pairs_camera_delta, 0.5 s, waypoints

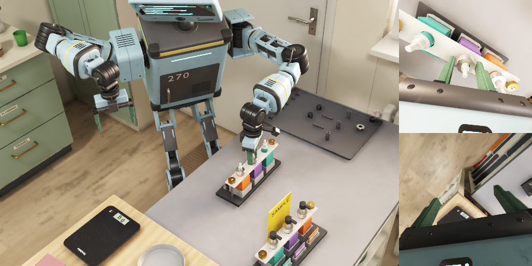R -301 -37 1722, 6 78 63, 95 -23 20, 110. L 203 95 1829, 6 78 62, -37 60 -71, 42. Base. Camera 1362, -6 -77 -63

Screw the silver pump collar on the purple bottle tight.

R: position x=+0 y=+0 z=+0 | L: position x=+0 y=+1 z=+0 rotation rx=+0.4 ry=+5.4 rz=+4.5 grip=-18 | base forward=+0 left=+0 turn_left=+0.0
